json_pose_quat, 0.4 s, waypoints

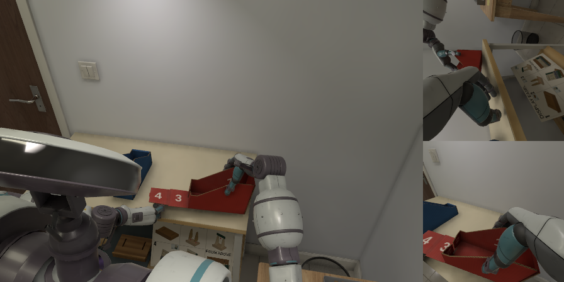R 739 -47 973, -13 47 -87, 95 32 3, 84, tips 20 5 155, 30 109 155, 6 110 155. L 592 237 846, 76 30 -58, -36 93 0, 36, tips 22 -30 153, 30 -86 154, 6 -86 154. Base. Camera -171 -314 1913, 74 27 -62, 34 -94 0
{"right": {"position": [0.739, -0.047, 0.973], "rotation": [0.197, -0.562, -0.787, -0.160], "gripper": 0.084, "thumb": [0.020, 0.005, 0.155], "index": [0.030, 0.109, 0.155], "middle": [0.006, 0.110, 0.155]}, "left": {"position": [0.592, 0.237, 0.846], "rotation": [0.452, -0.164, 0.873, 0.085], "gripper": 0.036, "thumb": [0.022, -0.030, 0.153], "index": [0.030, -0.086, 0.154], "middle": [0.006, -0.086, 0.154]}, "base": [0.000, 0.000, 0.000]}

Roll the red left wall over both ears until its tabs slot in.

{"right": {"position": [0.729, -0.027, 0.960], "rotation": [0.137, -0.570, -0.801, -0.124], "gripper": 0.069, "thumb": [0.019, 0.021, 0.156], "index": [0.029, 0.094, 0.155], "middle": [0.006, 0.103, 0.154]}, "left": {"position": [0.604, 0.239, 0.855], "rotation": [0.390, -0.187, 0.901, 0.029], "thumb": [0.022, -0.029, 0.153], "index": [0.030, -0.085, 0.154], "middle": [0.006, -0.086, 0.155]}}
